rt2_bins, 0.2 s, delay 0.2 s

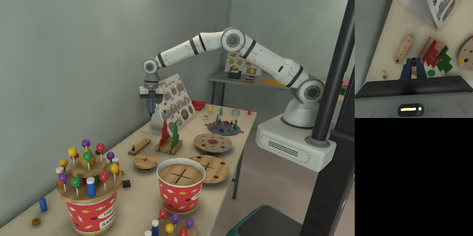R 584 468 190, 1 1 -100, -50 -87 -1, 11. Base. Camera -346 1158 642, 67 -63 -39, -67 -74 4

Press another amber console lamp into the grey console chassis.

0 119 86 131 128 128 128 255 128 128 128
